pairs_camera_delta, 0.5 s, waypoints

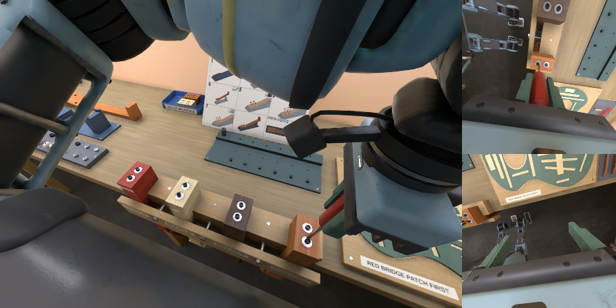R 404 125 82, 0 67 75, 94 25 -23, 110. L 141 85 228, -1 67 75, 40 -68 61, 26. Base. Head 20 48. Camera 448, 0 -67 -74

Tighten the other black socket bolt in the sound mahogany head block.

R: position x=+0 y=+0 z=+0 | L: position x=-1 y=-1 z=+1 rotation rx=+0.4 ry=-41.1 rz=-45.7 grip=-26 | base forward=+0 left=+0 turn_left=+0.0 | head pan=-0.1 tilt=+0.0
